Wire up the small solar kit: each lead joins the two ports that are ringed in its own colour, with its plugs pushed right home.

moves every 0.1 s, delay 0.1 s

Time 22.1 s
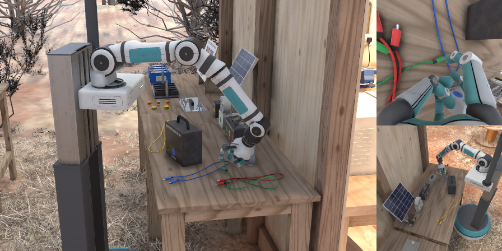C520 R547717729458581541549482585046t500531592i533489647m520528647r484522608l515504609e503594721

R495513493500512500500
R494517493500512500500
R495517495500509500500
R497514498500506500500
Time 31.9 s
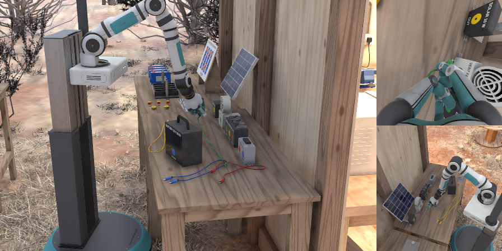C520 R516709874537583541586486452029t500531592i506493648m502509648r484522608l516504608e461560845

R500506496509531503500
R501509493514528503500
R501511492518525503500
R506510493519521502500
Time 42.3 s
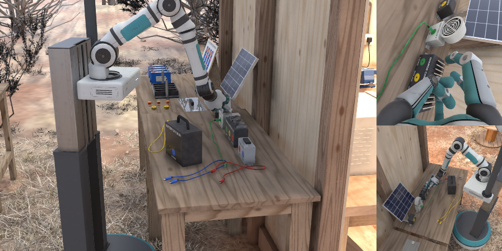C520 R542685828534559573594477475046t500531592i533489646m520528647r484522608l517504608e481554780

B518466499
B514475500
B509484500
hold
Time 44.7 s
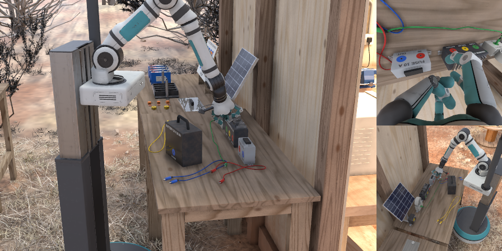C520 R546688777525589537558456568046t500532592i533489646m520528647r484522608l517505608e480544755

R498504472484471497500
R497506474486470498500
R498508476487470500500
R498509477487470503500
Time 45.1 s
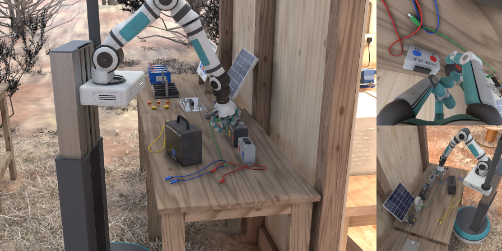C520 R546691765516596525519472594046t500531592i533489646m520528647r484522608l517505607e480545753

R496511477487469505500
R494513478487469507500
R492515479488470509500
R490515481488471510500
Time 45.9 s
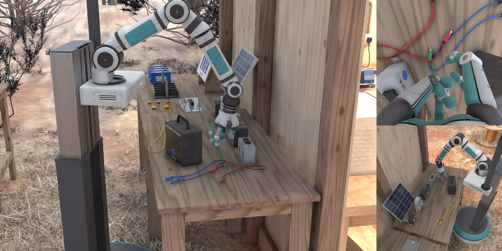C520 R538703747480597489437496577046t500531592i533489646m520528647r484522608l517505607e491558754

R488515487489475516500
R489515489490477515500
R492514491492480513500
R494514493493483511500
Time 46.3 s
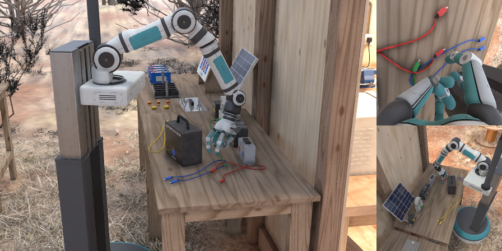C520 R534710741467588465415489551046t500531591i533489646m520528647r484522608l517505608e497569760

R496515495495488508500
R497515497497493505500
R498509498498497502500
hold
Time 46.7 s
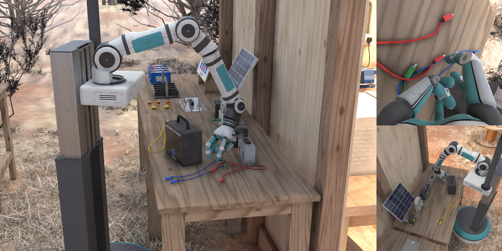C520 R532716739464581453409482538046t500531592i533489646m520528647r484522608l517505608e500578763

R499499499500500500500
hold
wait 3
R501508499
R503516499
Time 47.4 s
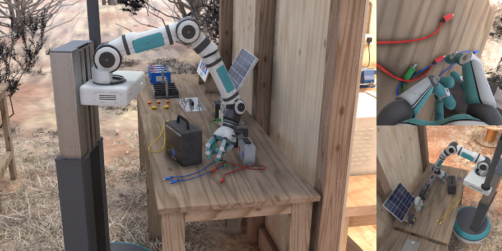C520 R532716739464581453409482538046t500531592i533489646m520528647r484522608l517505608e501579764

R503519499
R502518499
R500514499
R499510500
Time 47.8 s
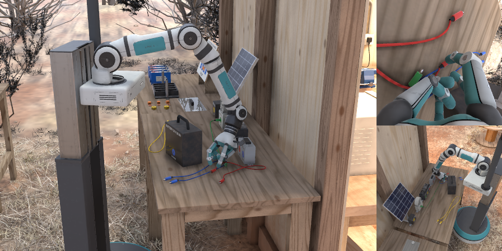C520 R534724739464581453409482538046t500531592i533489646m520528647r484522608l517505607e503587764

hold
R499502499l504503487
Rl506503484
R499501499500500500500
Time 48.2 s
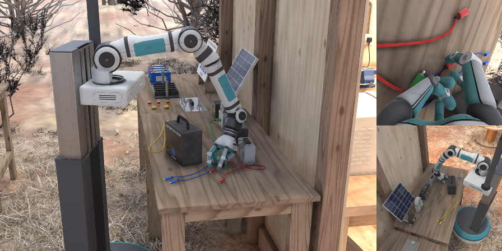C520 R534727739465581453409482538046t500532591i533489646m520528647r484522608l517505607e503589764

hold
hold
Ri492503501m495493501
hold
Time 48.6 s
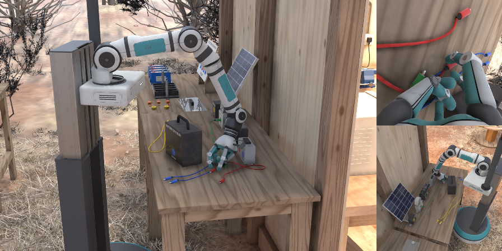C520 R534727739465581454409482537047t500532591i533489646m520528647r484522608l518506606e503589763

Ri492503501m495493501
Ri492503501m495493501
Ri492503500m495493500
Ri492503500m495493500
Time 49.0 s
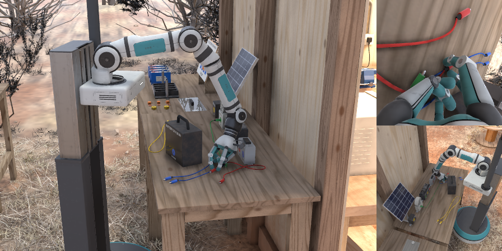C520 R534727739465581453409482537041t500532590i524492648m515521648r484522608l518506606e503589763

Ri492503500m494492499
Ri492502499
Ri492502499m495493499
Ri491502498m494491498
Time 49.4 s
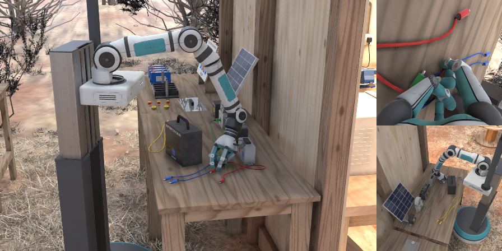C520 R534727739465581453409482537037t500532591i518495649m512516650r484522608l518506606e503589764

Ri490502498
hold
Ri492502497
R498502499m496493497
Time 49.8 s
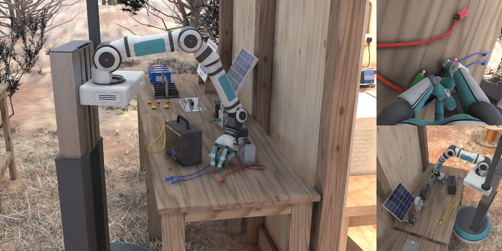C520 R534726739464581453409482538035t500532590i516495651m510515651r484522608l518505606e503589764

R498496500
R498489500
R499481501i496503498m498495498
R499477502i498503499m500496500
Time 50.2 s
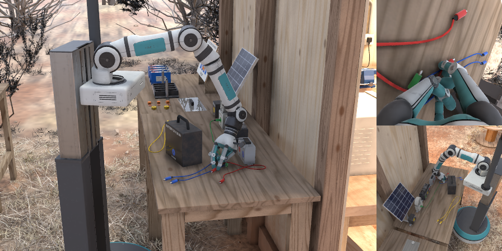C520 R534724739464581453409482538033t500532591i511493649m506512650r484522608l518506606e503587764

R499479502i497503500
R499483502i496503499m499495499
R499490501i495503499
hold
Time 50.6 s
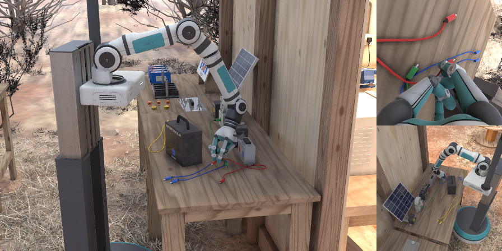C520 R534716740465581453409482537032t500532591i511493650m506512651r484522608l518505606e501580764

R499499499
R499499499
R499498500500499499500
R498490505503493497500
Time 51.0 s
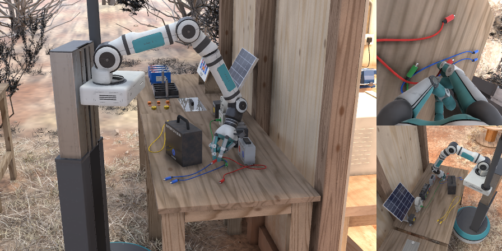C520 R534715740465581453409482537032t500532591i509493650m504511650r484522608l518505606e501579764

R499481510506486494500
R501478518508478491500
R502482524509471489500
R503485529509468489500
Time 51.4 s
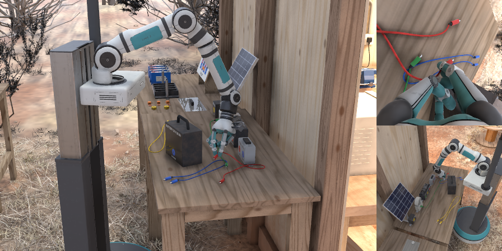C520 R535709745481587454402488517032t500532591i509493650m504511650r484522608l518505606e495567767

R503485531509467490500
R502486531507467492500
R500487531505466494500
R499489532502465496500
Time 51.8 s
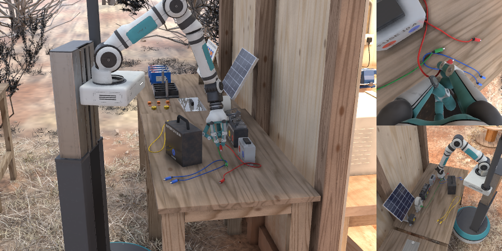C520 R537703759515592464405503468031t500532590i509493650m504511650r484522608l518505606e486553772

R497492532500465498500
R495496532498465499500
R494500532496465499500
R493505534493466500500
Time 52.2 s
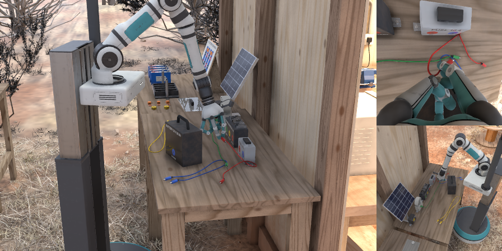C520 R537700773533592478435505424032t500532591i509493650m504511650r484522608l518506606e480548776

R492509534491466500500
R493512533489467499500
R494514530487468497500
R495516528486468496500
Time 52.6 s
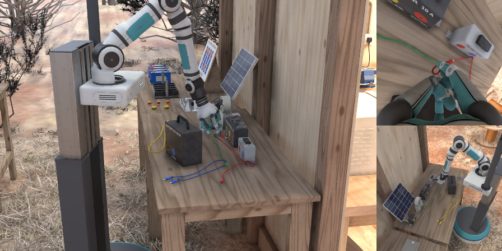C520 R534703787542589485474496403031t500532590i509493650m504511650r484522608l518505606e480551785

R495517527485469495500
R497517525486472494500
R501516522488475495500
R506514516492482496500
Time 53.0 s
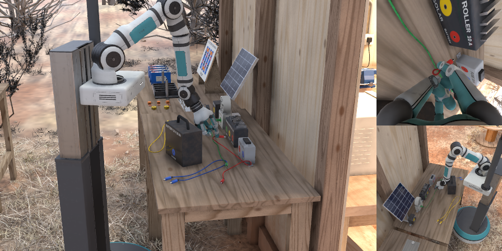C520 R533711801556582489524471407032t500532591i509493650m504511650r484522608l518506606e481560797

R510512511496490497500
R508506505498495498500
R502501501
hold
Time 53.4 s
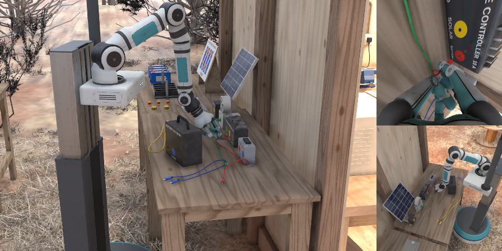C520 R536717806561579492538462416031t500532591i509493650m504511650r484522608l518505606e483567801

hold
hold
hold
hold
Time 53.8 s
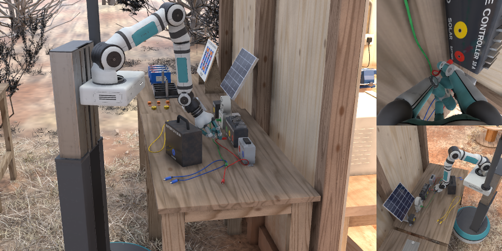C520 R536717807561579493539462416032t500532591i509493650m504511650r484522608l518506606e483567801

hold
hold
R502499499501500498500
R506500499501499496500
R508500499501499496500
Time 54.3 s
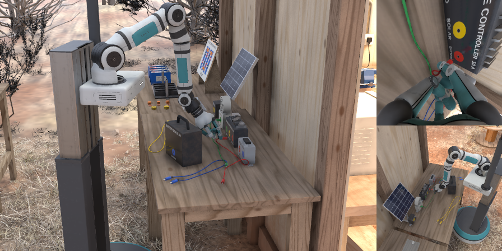C520 R537717807563578493539462416031t500532590i509493650m504511650r484522608l518505606e483567801

R507500499
R505500499500500498500
R503499499
R503498500
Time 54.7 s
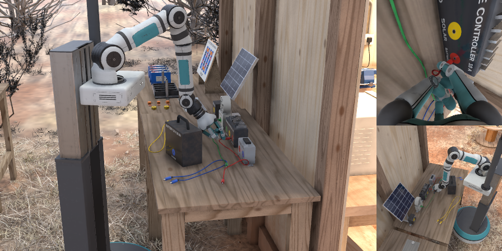C520 R541717806565575494538461416032t500532591i509493650m504511650r484522608l518506606e484569800

R504498500
R504499500500500498500
R504499500501499495500i497503499m499495499
R505500500502499491500i496503499m499495499
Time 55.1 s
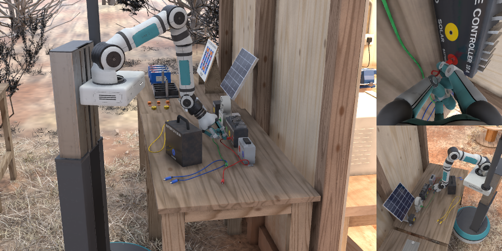C520 R543717807567574494537460416031t500532591i507492649m503511650r484522608l518505606e485570800

R505501500502499488500i497503499m500495499
R506500501502499488500i499503500
R506499501502500490500i502503501m504498501
R505498500501500494500i505503503m506500502
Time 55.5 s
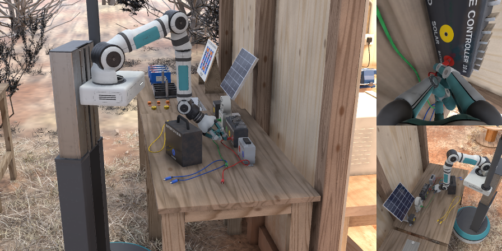C520 R544717807577563497532457415029t500532591i500490647m496508647r484522608l518506606e486576802

hold
hold
hold
hold
